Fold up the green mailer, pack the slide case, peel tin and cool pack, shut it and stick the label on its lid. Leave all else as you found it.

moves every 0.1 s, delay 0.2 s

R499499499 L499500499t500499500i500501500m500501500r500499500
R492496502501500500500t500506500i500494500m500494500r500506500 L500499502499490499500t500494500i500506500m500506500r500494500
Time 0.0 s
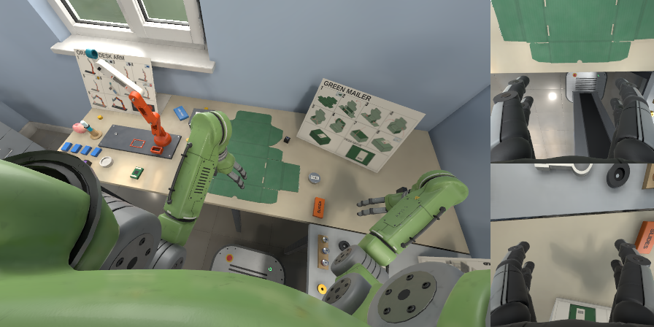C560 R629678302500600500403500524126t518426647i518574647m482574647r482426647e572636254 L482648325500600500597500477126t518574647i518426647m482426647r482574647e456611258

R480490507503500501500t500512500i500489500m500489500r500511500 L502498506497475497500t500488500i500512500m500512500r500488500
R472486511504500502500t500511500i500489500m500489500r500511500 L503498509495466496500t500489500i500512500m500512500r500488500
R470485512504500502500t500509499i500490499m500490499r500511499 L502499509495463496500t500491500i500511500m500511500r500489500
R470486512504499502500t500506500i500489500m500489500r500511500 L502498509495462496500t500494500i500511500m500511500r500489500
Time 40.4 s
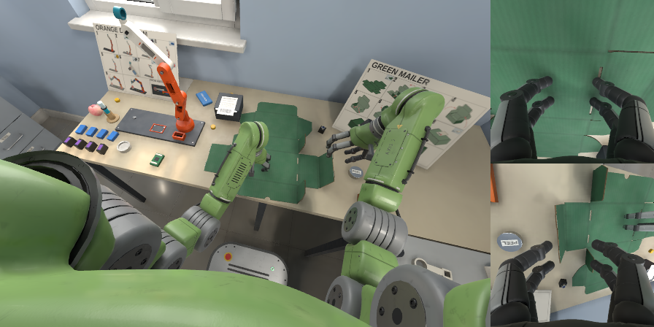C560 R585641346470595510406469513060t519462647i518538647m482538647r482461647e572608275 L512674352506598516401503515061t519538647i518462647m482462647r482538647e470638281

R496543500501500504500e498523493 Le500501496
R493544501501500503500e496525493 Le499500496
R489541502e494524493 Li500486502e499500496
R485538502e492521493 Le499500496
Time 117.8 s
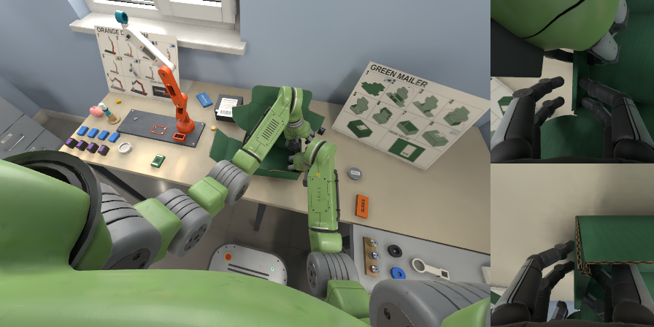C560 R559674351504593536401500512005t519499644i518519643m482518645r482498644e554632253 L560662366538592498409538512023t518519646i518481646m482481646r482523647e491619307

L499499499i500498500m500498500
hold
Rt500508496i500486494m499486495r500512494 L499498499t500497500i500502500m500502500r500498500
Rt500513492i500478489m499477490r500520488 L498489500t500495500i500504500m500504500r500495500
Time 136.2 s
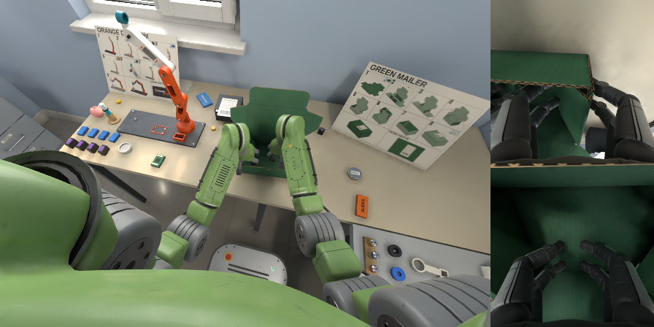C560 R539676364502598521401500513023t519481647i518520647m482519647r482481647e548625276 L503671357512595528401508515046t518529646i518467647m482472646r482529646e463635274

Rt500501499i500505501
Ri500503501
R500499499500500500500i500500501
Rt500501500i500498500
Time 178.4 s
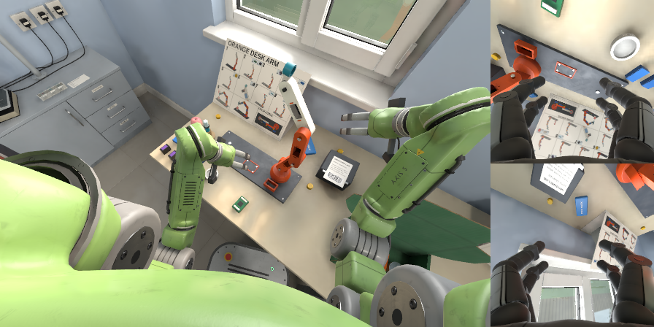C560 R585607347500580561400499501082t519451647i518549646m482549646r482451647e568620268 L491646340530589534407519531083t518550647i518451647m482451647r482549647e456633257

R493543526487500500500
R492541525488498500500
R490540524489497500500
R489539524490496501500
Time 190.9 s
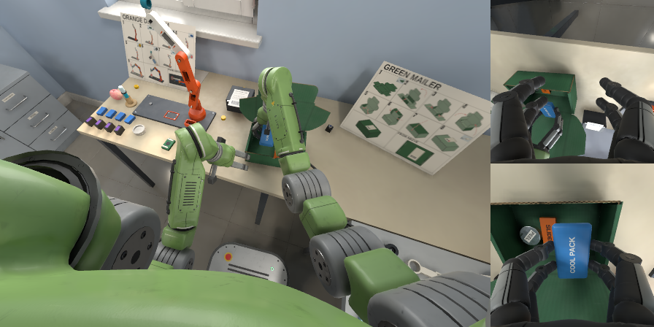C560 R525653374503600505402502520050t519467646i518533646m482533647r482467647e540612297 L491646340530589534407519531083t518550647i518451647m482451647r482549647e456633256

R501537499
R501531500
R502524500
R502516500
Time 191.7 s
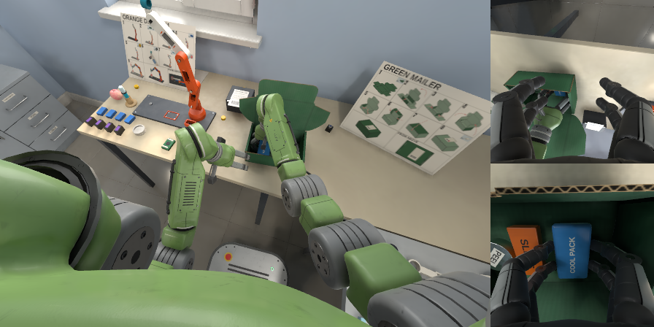C560 R524676375501600505402500520050t519467646i518533646m482533647r482467647e540617297 L491646340530589534407519531083t518550647i518451647m482451647r482549647e456633257

hold
hold
R501499499
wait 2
R501499499t500505499i500491498m500491498r500509498 L497499510499506504500t500494500i500506500m500505500r500495500
R501498499t500501500i500499500m500499500r500501500 L494498521497512507500t500488500i500511500m500510500r500489500
R501497499t500499500i500501500m500501500r500499500 L492497526496515508500i500512500m500511500r500489500
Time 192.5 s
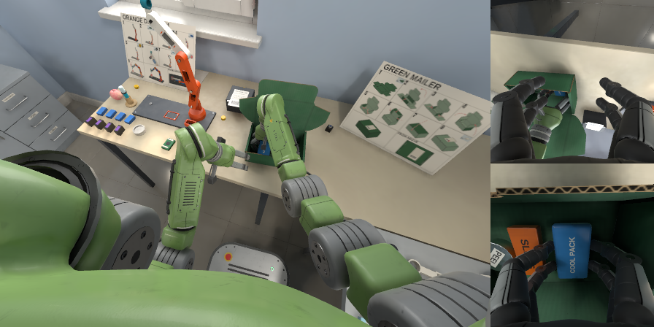C560 R524676375501600505402500520050t519467646i518533646m482533647r482467647e540618297 L491646341530590533407519532083t518549647i518451647m482451647r482549647e456633257

R500493499t500499500i500502500m500502500r500499500 L492497526496515508500t500492500i500512500m500512500r500488500
R500476497t500498500i500502500m500502500r500498500 L492497525496515508500t500492500i500512500m500512500r500488500
R499457495t500497500i500502500m500502500r500497500 L493496525497515509500t500489500i500512500m500512500r500488500
R499448494t500494500i500506500m500506500r500494500 L493496524497515509500t500488500i500511500m500512500r500488500
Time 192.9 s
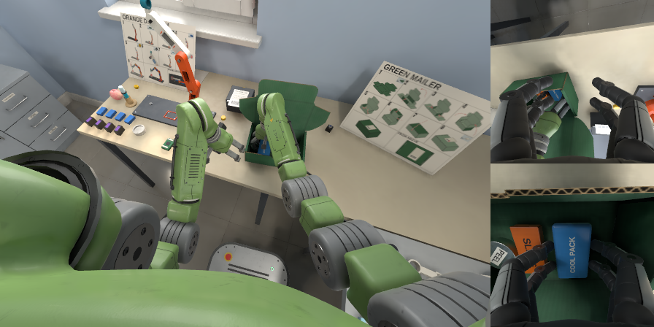C560 R524674375501600505402500520054t519465647i518536646m482535647r482465647e540618296 L487646351525594521415511551057t518537647i518464647m482463647r482536647e459627271

R503450494499499500500i500505500 L493497525497515509500t500495500i500505500m500506500r500494500
R521466491498492500500m500504500 L492498525497514508500t500495500i500504500m500505500r500496500
R540482488498485500500 L493497525497514508500t500495499i500506499m500507498r500493498
R551492485498481499500 L493497525497515509500t500497500i500502500m500502500r500498500
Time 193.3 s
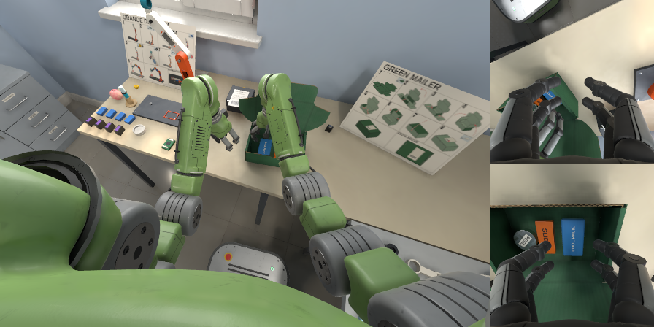C560 R525654373501600506402500518064t519460647i518540646m482540647r482460647e540614297 L484645362517598511427505568035t518526647i518475647m482475647r482525647e462618285

R553492484498480499500 L494497525497515509500
R552492484498480499500 L493498524497515509500
R552492485498480499500 L493498523497514508500m500499500
R552493485498480499500 L496498514499509505500r500501500
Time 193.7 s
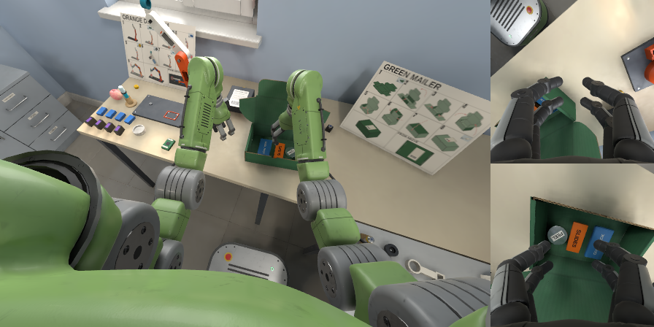C560 R546650367500600504400500491065t519460647i518541646m482541647r482459647e549614293 L480644373506600502444502583029t518523647i518477646m482478647r482522647e463608298

R552493485498480499500e521480489 Le501491505
R552492484498480499500 L500500499
R551491484498481499500
R550492485498481499500
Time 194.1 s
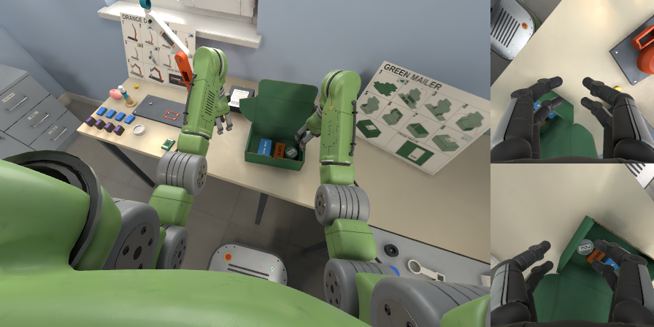C560 R567647361500600502407500462065t519460647i518541646m482541647r482459647e558610287 L478644378500600500453500588030t518523647i518477647m482477647r482523647e465602305

R547493486498482499500
R530495491499489499500
R511497497500496499500
R500499499
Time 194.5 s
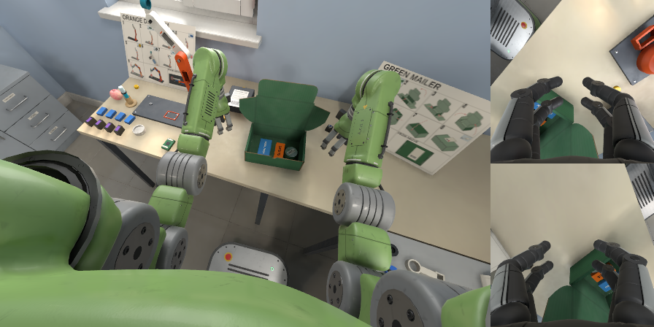C560 R588644356500600500421500439065t519460647i518541646m482541647r482459647e566604285 L478644378500600500453500588030t518523647i518477647m482477647r482523647e465602305

hold
R499499499500500500500
hold
R502499501500496500500t500506500i500494500m500494500r500506500 L500498502500504500500
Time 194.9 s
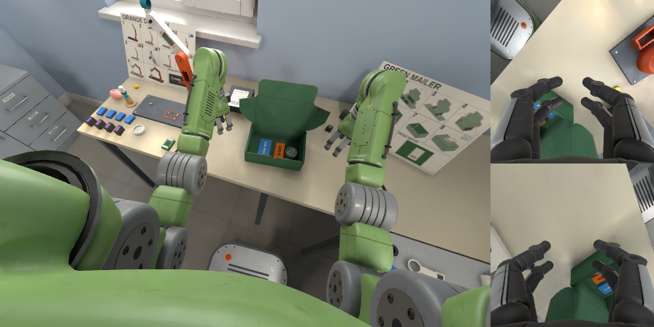C560 R589644355500600500422500438065t519460647i518541646m482541647r482459647e567603284 L478644378500600500453500588030t518523647i518477647m482477647r482523647e465602305

R504498506500489500500t500511500i500489500m500489500r500511500 L499497508500512500500
R506497510500483500500t500512500i500488500m500488500r500512500 L497497512500517500500
R506496511500481500500t500512500i500488500m500488500r500512500 L497497513500519500500
R506495511500481500500t500503499i500496499m500495499r500505499 L498496514500519500500
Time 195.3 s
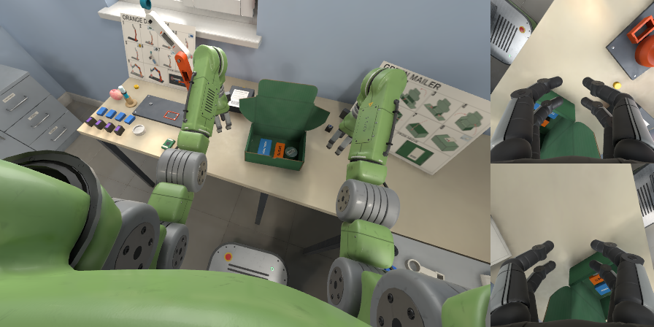C560 R590643358500600500429500430051t519467647i518534647m482534647r482466647e568602286 L478643381500600500463500593030t518523647i518477647m482477647r482523647e465601307

R506495512500481500500t500511497i500484496m500484496r500516496 L499495515500519500500
R506495516500481500500t500503500i500497500m500496500r500504500 L501495518500519500500
R505496522499482501500t500505499i500493499m500492498r500508498 L504495522499519500500
R502496529498483501500t500512497i500485495m500484495r500516495 L509496527498518500500
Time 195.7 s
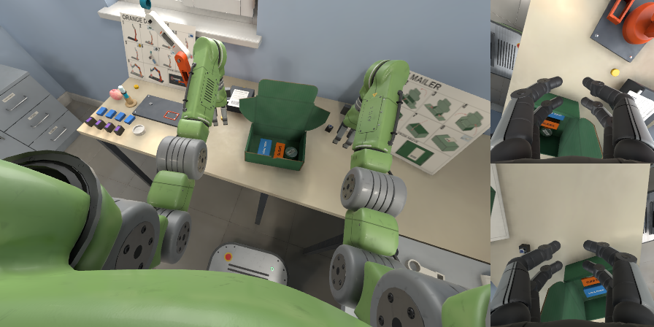C560 R593642363500600499452499413028t519478645i518522645m482521645r482479645e570597291 L477642387500600499490501600030t518523647i518477647m482477647r482523647e465597313

R500496536497485501500t500498501i500502501m500503501r500497501 L515497533497516500500
R494496535497488501500 L520496531497512500500
R485496527499492501500 L525496519498508500500
R482497515500496500500 L523497506500504500500
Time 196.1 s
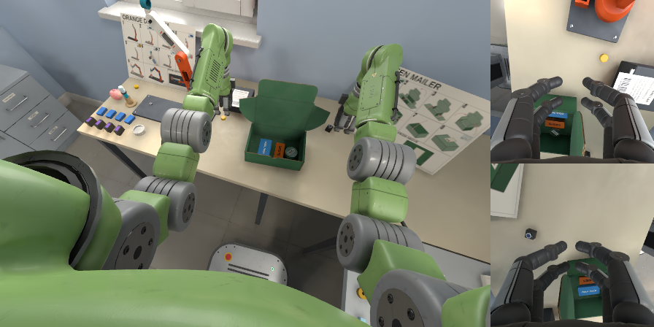C560 R593641376499600494474493404017t519483645i518515644m482514644r482485644e573588304 L482641400499600494516506599030t518523647i518477647m482477647r482523647e468588325

R489497504 L512497499
L503497497501500500500
R499499497 L500499498
hold
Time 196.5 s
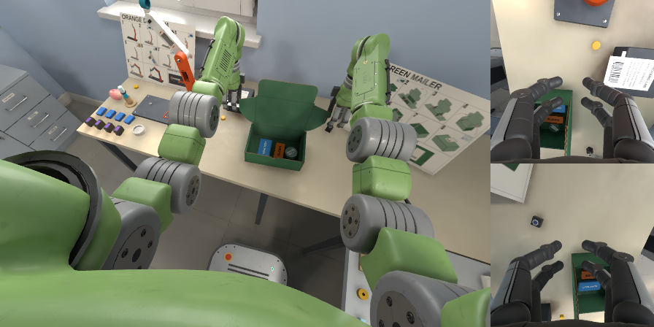C560 R588640382499600492479492402030t519477647i518523646m482523646r482477646e571581311 L489640403498600492521508597030t518523647i518477647m482477647r482523647e473582332

hold
hold
hold
R499498497
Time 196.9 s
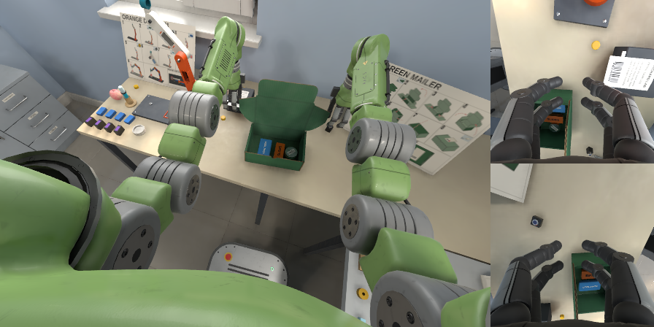C560 R588640382499600492479492402030t519477647i518523646m482523646r482477646e571581311 L489640403498600492521508597030t518523647i518477647m482477647r482523647e473582332

L499499497
L500499497
R499500498
hold
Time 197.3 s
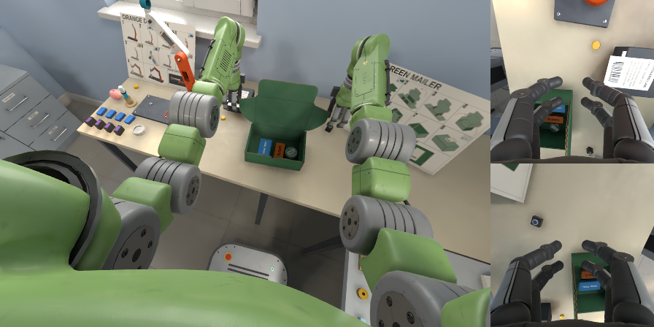C560 R588640382499600493479493403030t519477647i518523646m482523646r482477646e571581311 L489640403498600492521508597030t518523647i518477647m482477647r482523647e473582332

R499499498t500502500i500499500m500498500r500502500 Lt500497500i500502500m500502500r500497500
R494499499t500505500i500496500m500496500r500504500 L505499497t500494500i500505500m500505500r500495500
R488499500 L511499495r500495500
R485499501t500505500i500496500m500496500r500504500 L514499495t500494500i500505500m500505500r500495500
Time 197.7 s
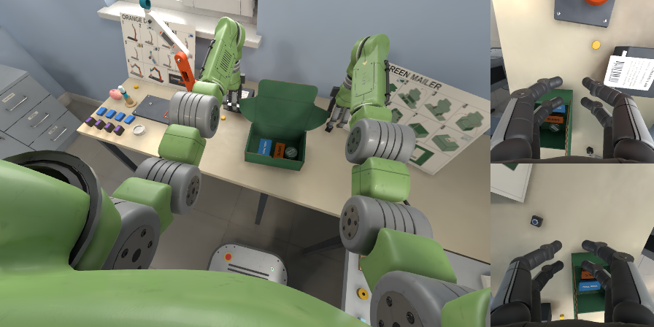C560 R588640382499600493479493403028t519478647i518522646m482522646r482478646e571581311 L490640403498600492521508598028t518521647i518478647m482478647r482522647e473582332

R485499501t500505500i500496500m500496500r500504500 L515499495t500495500i500505500m500505500r500494500
R485499501t500505500i500496500m500496500r500504500 L515498495t500495500i500505500m500505500r500495500
R485499501t500505500i500496500m500496500r500504500 L515499495t500495500i500505500m500505500r500494500
R485499501t500505500i500496500m500496500r500504500 L515499495t500495500i500505500m500505500r500494500
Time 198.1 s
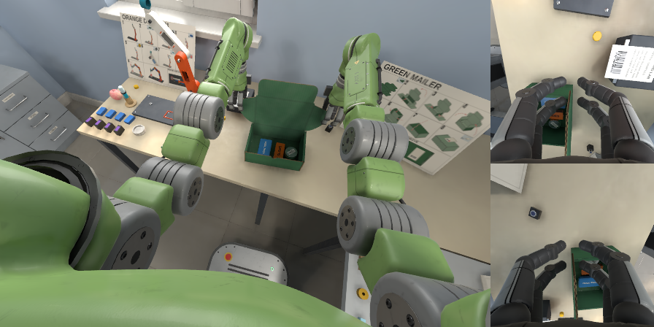C560 R582640383499600493479493402017t519484647i518517646m482517646r482483646e568582312 L496640402498600492521508597014t518514647i518484647m482484647r482516647e476582332

R486499501500501500500t500505500i500496500m500496500r500504500 L514499495500499500500t500495500i500505500m500505500r500494500
R490499498500507500500t500505500i500496500m500496500r500505500 L509499493500493500500t500495500i500505500m500501500r500494500
R495499494500514499500t500505500i500496500m500496500r500505500 L502499492500486501500t500495500i500505500r500494500
R497499491500518499500t500505500i500496500m500495500r500505500 L499499491500482501500t500499500i500505500
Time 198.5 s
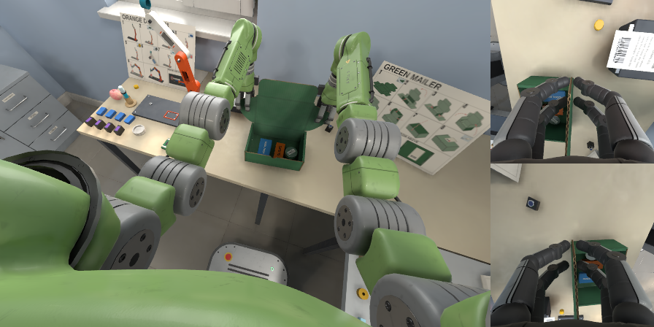C560 R576640384499600492477492403006t519491647i518513646m482513646r482487646e565582312 L502640400498600492519508598003t518508647i518489647m482489647r482509647e479582331

R497498491500519499500t499500500i500496500m500501500r500505500 L500498491501481501500t500496498i500505498m500507498r500495498
R496498492500519499500t500499499i500496500m500500499r500505500 L500499491501481501500t500492495i500511494m500515494r500490494
R495499492500518499500i500495500m500500499 L501499491500482501500t500486493i500515491m500520491r500485491
R495499492500518499500t500505498i500498499m500496499r500502499 L501498491500482501500i500514492r500487492
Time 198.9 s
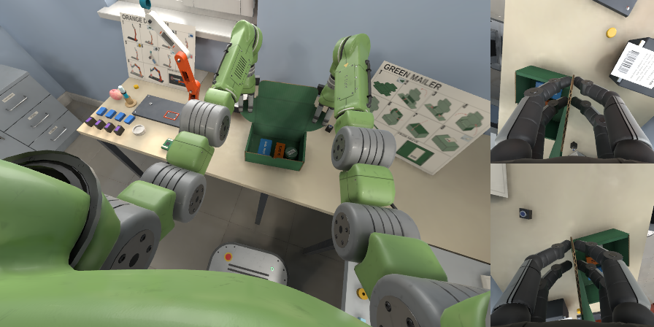C560 R575640382498600493453493412001t518492648i518509647m482512647r482493647e564585310 L502640397499600493493507600000t518508648i518492647m482488647r482504647e479585329

R495499492501519499500t500510496i500493496m500490496r500507496 L501499490501481501500i500513494r500488494
R494499491502519499500t500515494i500488493m500484493r500512493 L502499489503481500500
R493499490503518498500t500515493i500486492m500482492r500513492 L502499489504481500500
R493499491503518498500i500486493r500513493 L503499489503482500500
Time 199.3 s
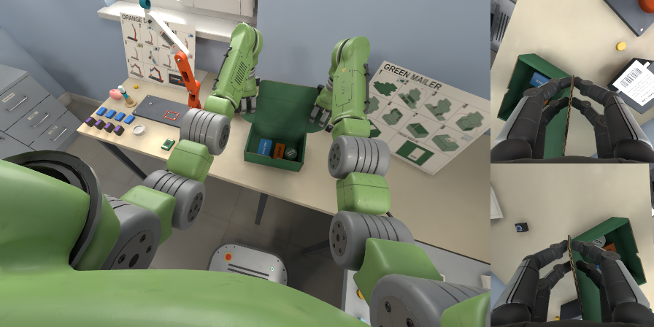C560 R573640379498600495431495428000t519491647i518506646m482512647r482496645e563590307 L502640394499600494466505594000t519507647i518493646m482490646r482504646e479589325

R493500492503519499500 L504500489503482500500
R493500493502519500500m500485494 L504500491502481500500
R492500494501519500500 L505500492501481500500i500514493m500515493r500485492
R492500495501518500500 L505499492501481499500
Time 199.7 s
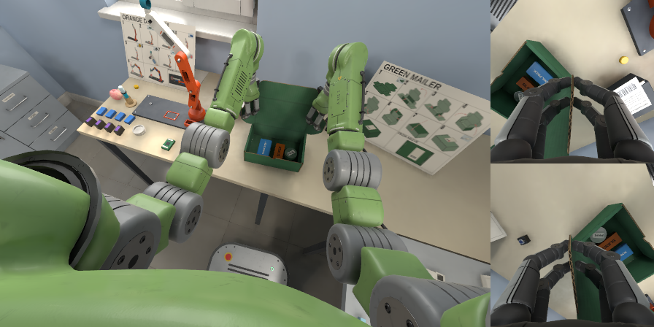C560 R570640376500600500414500449000t519492647i518506645m482510646r482496645e561596303 L504640391500600500443500582000t519507647i518493646m482491646r482505646e478596321

R492500496501518500500 L505499492501482499500
R491500495502518500500 L506500492502482499500
R491500494504518500500 L506500492503482499500
R491501494505518501500 L506501491504482498500
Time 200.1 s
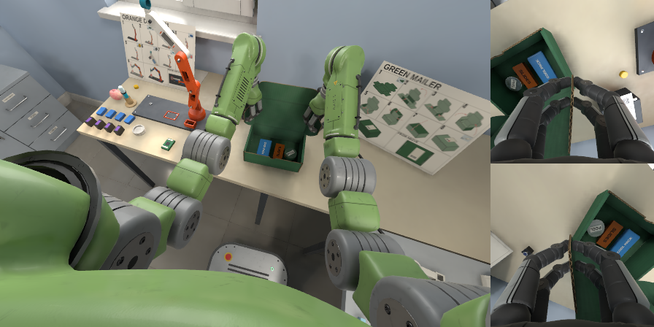C560 R568640375501600501403501475000t519492647i518506645m482509646r482495645e560600300 L505640388500600502422499563000t519506647i518493646m482491646r482505646e479600318

R491502494506518501500 L506501490505483497500
R491503493507517500500 L505502490507484496500
R490504492509516500500 L505504489508484496500
R491506491512513500500i500487494m500488495 L504505488510486495500
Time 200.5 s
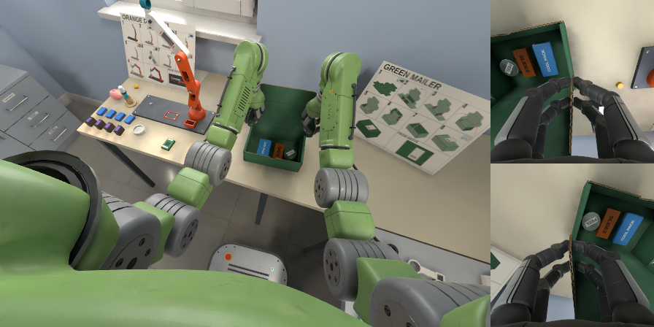C560 R565641373502600509400502501000t519492647i518506645m482509646r482495646e558606296 L507641385502600509408498540000t519506647i518493646m482492646r482506646e479606314

R492508490514511500500 L503507487513489495500
R493511488516508499500 L502509487516492495500
R494513488517505498500 L501511487517495495500
R495514488518502497500 L500513487518498495500
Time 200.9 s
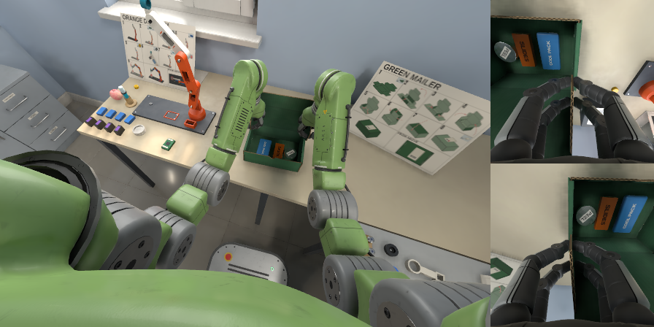C560 R562643370506596526402500521000t519493646i518506645m482508646r482494646e555617287 L509644381505596526402500521000t519506647i518492646m482492646r482506646e477617305

R496516489519500496500t499513495i501487494r501516492 L499513488519500495500
R497517490519500496500 L499514489519500496500
R497517491518500496500 L499514490519501496500
R497518491518499496500 L499515491519501496500
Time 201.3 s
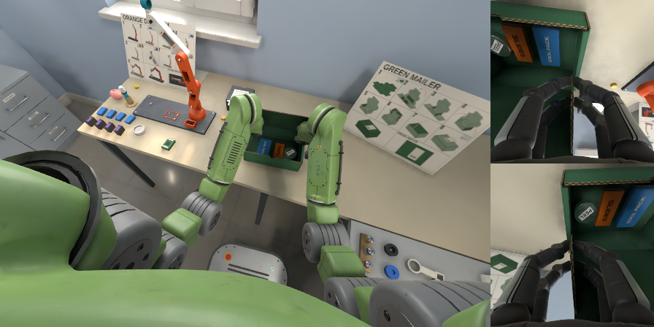C560 R560648366511586550403499524000t519493647i518507645m482509646r482495645e553632271 L508649377510586550402502517000t519506647i518492646m482492646r482506646e472631289

R497518492518499496500 L500515492518501496500m500513494r500485493
R498513494513499498500t499512494i501485493m501488494r501517492 L501508494512501497500
Ri501485493m501488494r501516492
L501500499502501500500
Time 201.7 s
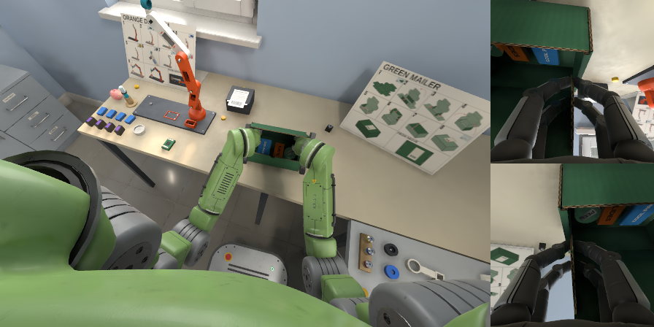C560 R560653364516570570403498524000t519493647i518507646m482509646r482495645e553640251 L508655375515570570402503518000t519506646i518492646m482493646r482506646e463640272

Ri501486494m501488494r501516492
Ri501486494m501487494r501517491
Rt500509495i501489495m501490495r501514493
Rt500504499i500496499m500496499r500505498
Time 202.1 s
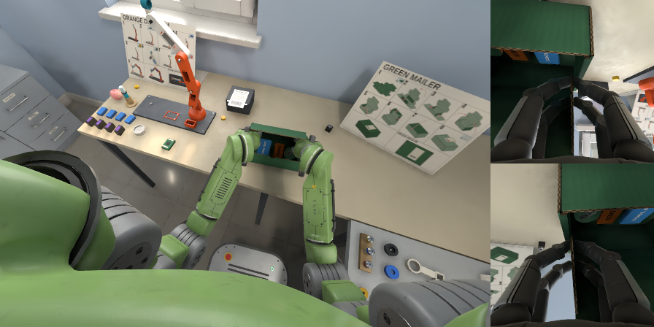C560 R560653363515568572403497524000t519493647i518507646m482509646r482495645e553641248 L508655375515568571402503518000t519505646i518492646m482493646r482507647e462640268

Rt500499500i500501500m500501500r500499500
Rt500499500m500501500r500499500
Rt500498500i500502500m500502500r500498500
Rt500498500i500502500m500502500r500498500
Rt500494500i500505500m500505500r500495500 Li500516493r500483492
Rt500488499i500511500m500511500r500488500 Lm500512494r500482491
Rt500482498i500516500m500515500r500481500
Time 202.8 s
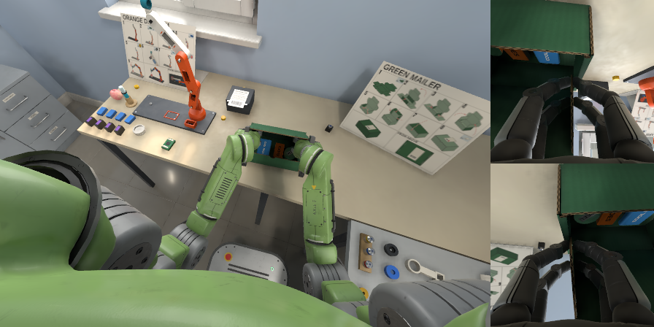C560 R560654363515568571403497523003t518490647i518509646m482511646r482492646e553641247 L508654374516568571402503518000t519506646i518492646m482493646r482507647e462640268

Rt500483499i500518500m500518500r500481500
Rt500490500m500512500
Ri500507501m500505500
R500498498m500501500
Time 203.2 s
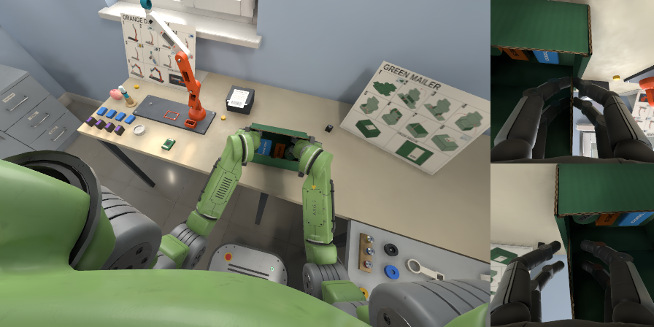C560 R559655363515568571403497523035t518473646i518524646m482525646r482476646e553641247 L508654374516568571402503519000t519505646i518492646m482492646r482506646e462640268

R496488487
R492476475500500499500r500500501
R490470470500498497500
R490471471499495495500
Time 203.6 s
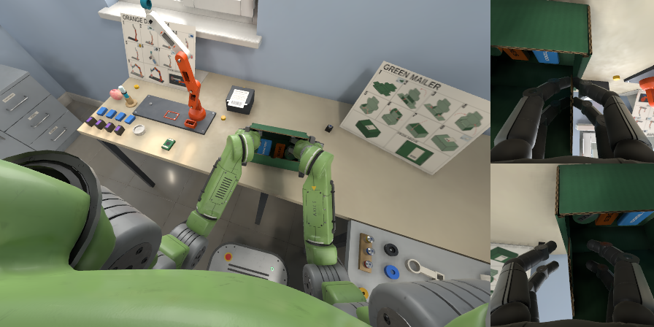C560 R559653361515568571403497523046t518469646i518531647m482531646r482469646e553641246 L508654374516568571402503519000t519505646i518492646m482492646r482506646e462640268

R491476477498491491500
R492482484497489487500
R493485488497488486500
R493486489497487486500
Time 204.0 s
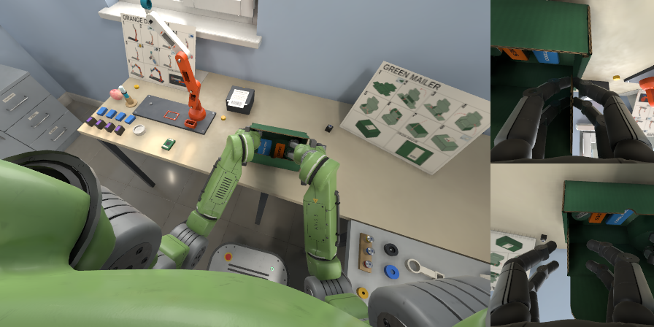C560 R555641350515568572401505516046t518469646i518531647m482531646r482469647e553640240 L508654375516568571402503519000t519505646i518492646m482492646r482506646e462640269

R494486489497487486500
R494486488497487486500
R494486488497487486500
R493486489497487486500
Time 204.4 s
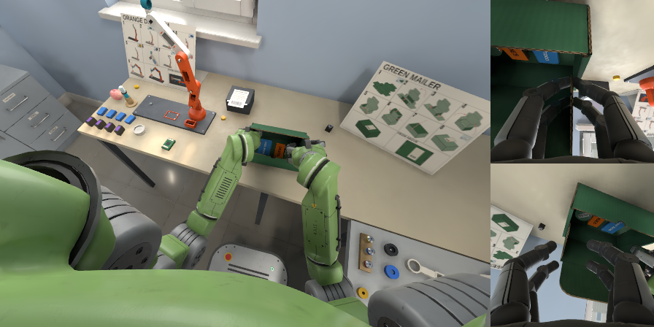C560 R552635345516567572404526497046t518469646i518531647m482531646r482469647e553638239 L508654375516568571402503519000t519505646i518492646m482492646r482506646e462640269

R493486489497487485500
R493486489497487485500
R492487492498487486500
R489489496498487486500
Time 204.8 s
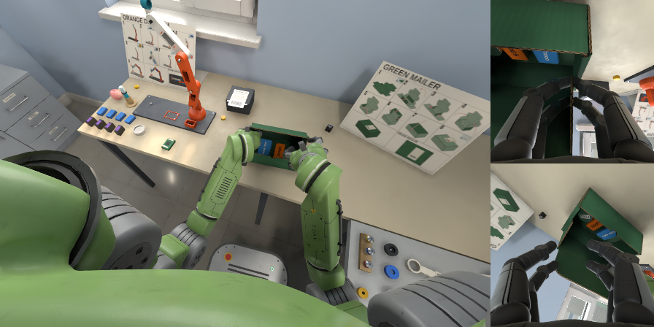C560 R549629341516567572414545477046t518469646i518531647m482531646r482469647e553636238 L508654375516568571402503519000t519505646i518492646m482492646r482506646e462640269

R487491500497487486500
R485493504497487486500
R484493506497487486500
R484493506497487486500
